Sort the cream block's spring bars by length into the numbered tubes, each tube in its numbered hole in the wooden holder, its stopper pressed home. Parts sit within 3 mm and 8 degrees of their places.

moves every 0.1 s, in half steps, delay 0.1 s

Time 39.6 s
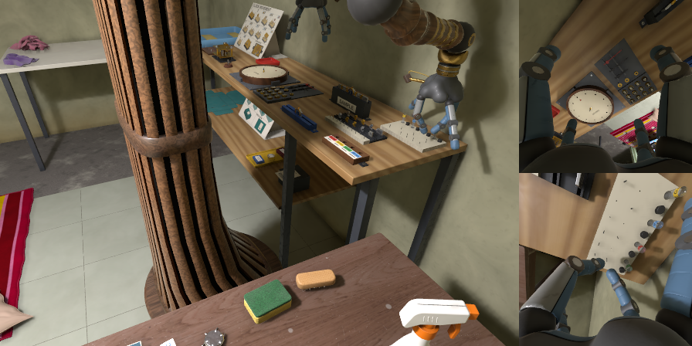C534 R639623497500600501600500505011t500485679i646500658m500516679r354500657e556522439 L555579644500600500550500413195t500610679i610500679m500390679r390500679e508514551

hold
R496508498
R498518499
R499524502
R499528502
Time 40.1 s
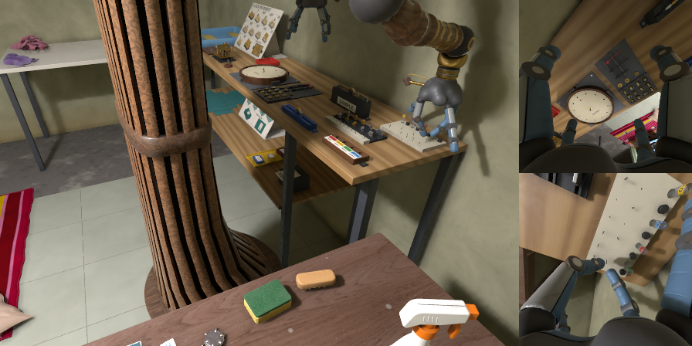C534 R639627497500600500600500504011t500485679i646500658m500516679r354500657e557521440 L555579645500600500550500413195t500610679i610500679m500390679r390500679e508514551

R500524500
R497516501
hold
hold
hold
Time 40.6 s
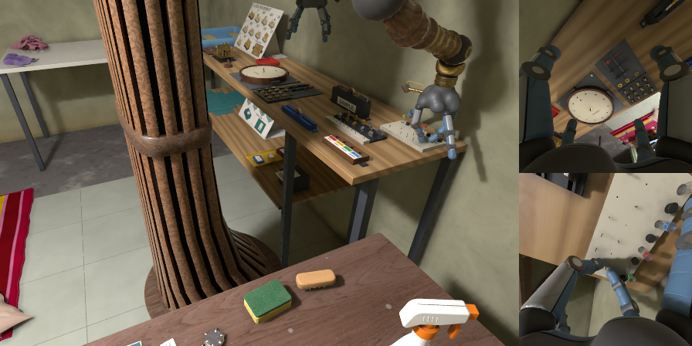C534 R639632497500600500600500505011t500485679i646500658m500516679r354500657e559520442 L555579645500600500550500413195t500610679i610500679m500390679r390500679e508514551

hold
Rt500503500m500497500
Rt500505500m500494500
Rt500505500
Rt500506500m500494500
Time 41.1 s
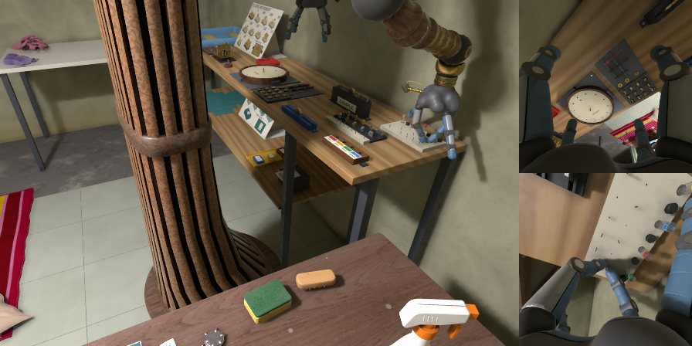C534 R639632497500600500600500505005t500488679i646500658m500512680r354500657e559520442 L555579645500600500550500413195t500610679i610500679m500390679r390500679e508514551

Rt500503500m500498499
R496488500t500503498i497500503m500495497r503500503
R497474501i495500505r506500505
R500456500t500503498i493500505m500494498
R506446505i496500503m500495499
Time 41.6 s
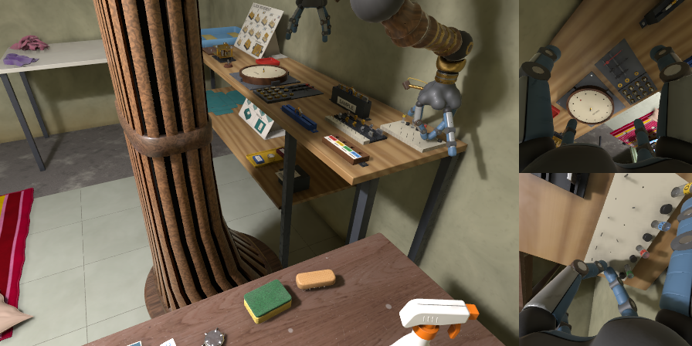C534 R639628497500600500600500505000t500491679i643500661m500509679r358500661e558521441 L555579645500600500550500413195t500610679i610500679m500390679r390500679e508514551

R524458520i498500502r503500503
R542478533i498500502r503500502
R542490533
R528496524i499500500m500496497r499500499
R512498512
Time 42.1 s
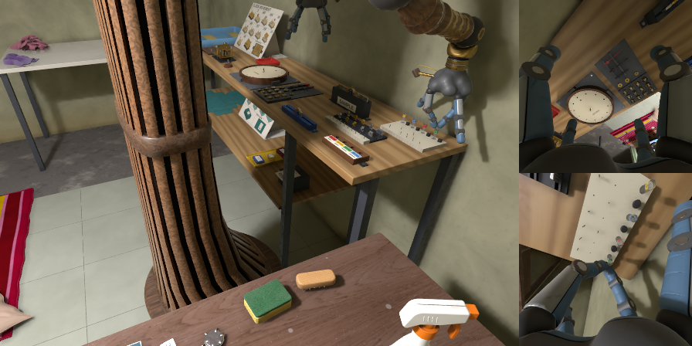C534 R648621503500600500600500505000t500491679i637500665m500509680r366500668e566516445 L555579645500600500550500413195t500610679i610500679m500390679r390500679e508514551

Ri499500500
hold
hold
hold
hold
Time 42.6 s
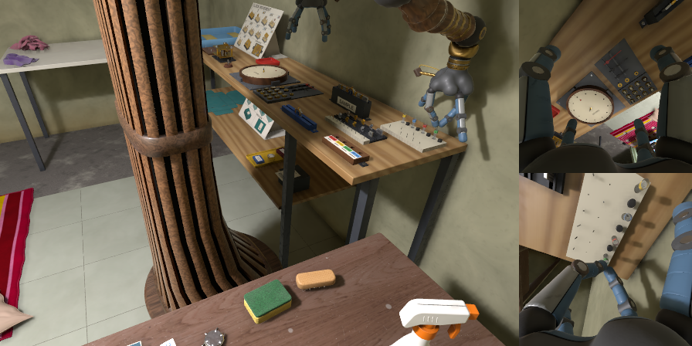C534 R649621504500600500600500505000t500491679i636500665m500509679r362500665e568514447 L555579644500600500550500413195t500610679i610500679m500390679r390500679e508515551

hold
R499500502
hold
hold
hold
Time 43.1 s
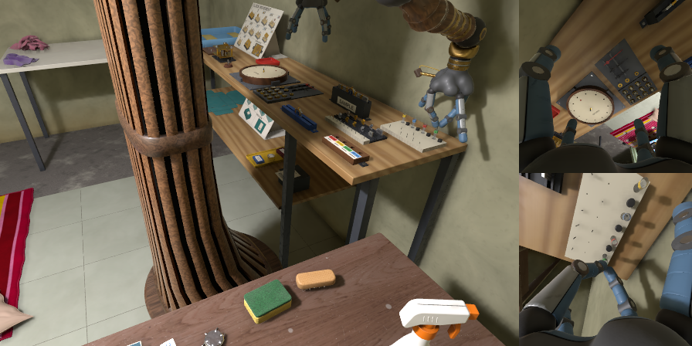C534 R650621504500600500600500505000t500491679i636500665m500509679r362500665e569514448 L555579645500600500550500413195t500610679i610500679m500390679r390500679e508514551

R494506499
R492514498t500502499m500497498r498500498
R494510499t500501500m500499500r499500499
Rt500499500m500501500r499500500
Rt500499500m500501500
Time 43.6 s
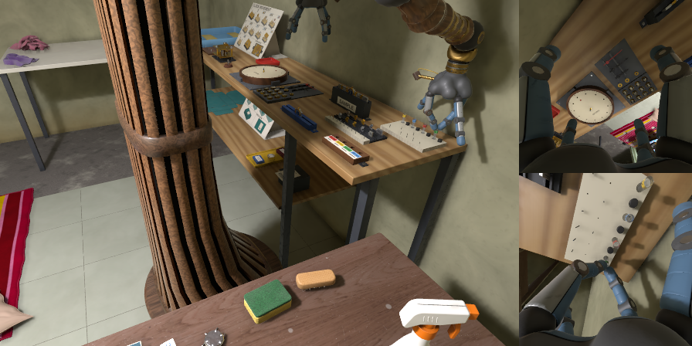C534 R649624504500600500600500505000t500491679i636500665m500510680r364500666e568514448 L555579645500600500550500413195t500610679i610500679m500390679r390500679e508515551

Rt500498499m500502499
Rt500497500m500503500r499500500
R496498498t500494500i502500499m500506500
Rt500496500i506500496r495500496
Ri507500495r494500495
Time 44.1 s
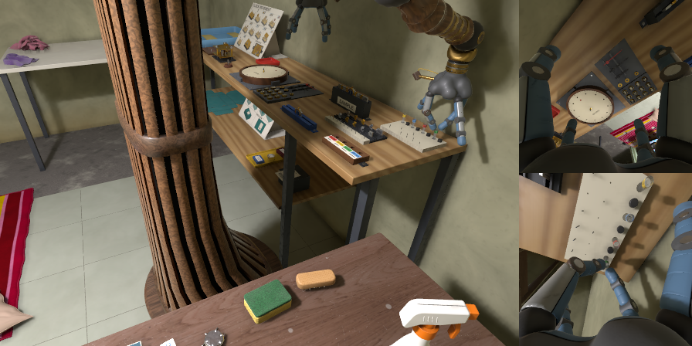C534 R649624504500600500600500505009t500486679i638500664m500514679r362500665e568514448 L555579645500600500550500413195t500610679i610500679m500390679r390500679e508515551

Ri506500495
R494496499r496500496e512492503
R484492501i502500498r497500497
R472488503500502500500i502500499
R449492505500504500500r495500496
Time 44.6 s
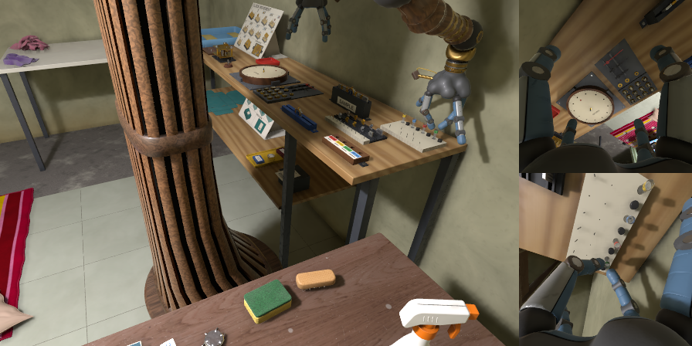C534 R647623504500600500600500504012t500485679i645500658m500516679r358500661e568514447 L555579645500600500550500413195t500610679i610500679m500390679r390500679e508514551

R429496505500506500500
R420500507r497500497
R424502506500504500500
R440504505i502500498
R460506506
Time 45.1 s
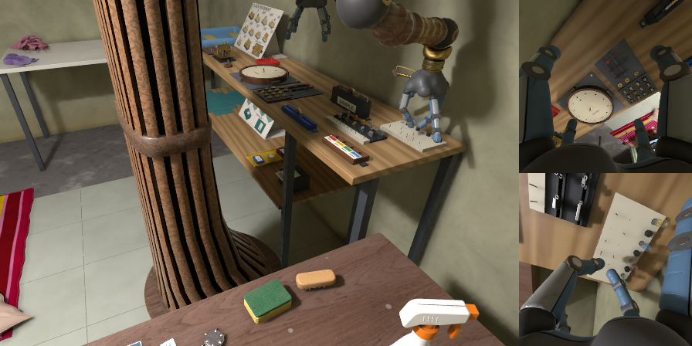C534 R629623506500600501600500500012t500485679i644500659m500516679r354500657e552524442 L555579645500600500550500413195t500610679i610500679m500390679r390500679e508514551

R479502501e501500498
R494500499i503500497
hold
hold
hold
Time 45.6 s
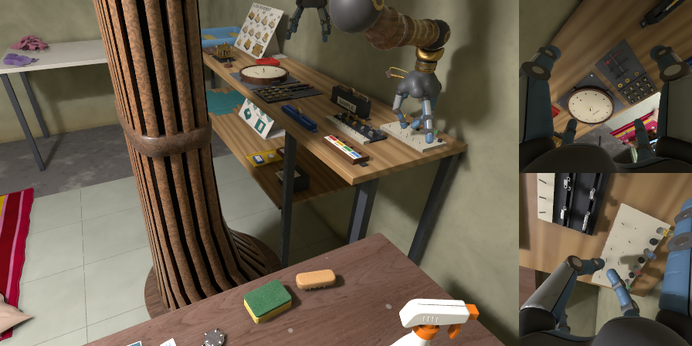C534 R626624506500600500600500500012t500485679i644500660m500516679r354500657e548526441 L555579645500600500550500413195t500610679i610500679m500390679r390500679e508514551

hold
R496496500
R496496498
R496496498
hold
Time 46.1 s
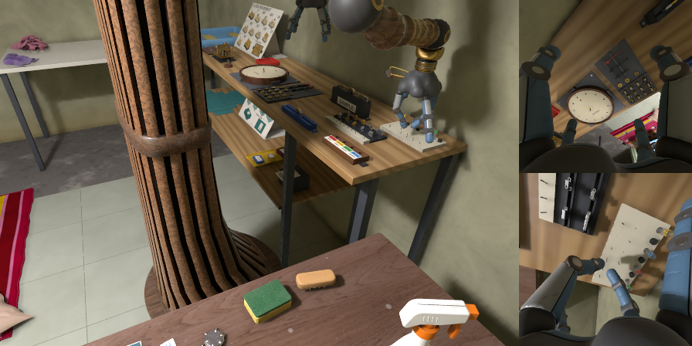C534 R626623506500600500600500500012t500485679i644500660m500516679r354500657e548526441 L555579645500600500550500413195t500610679i610500679m500390679r390500679e508514551

hold
R498510499
R500520500
R501526503
R502530501
R499526502
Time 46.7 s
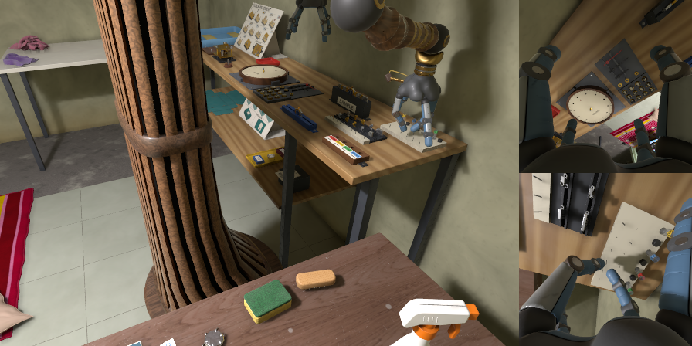C534 R626627506500600500600500500012t500485679i644500660m500516679r354500657e549526442 L555579645500600500550500413195t500610679i610500679m500390679r390500679e508514551

R497518501
hold
R496500498
Rt500503500i502500498m500496500
Rt500505500m500494500
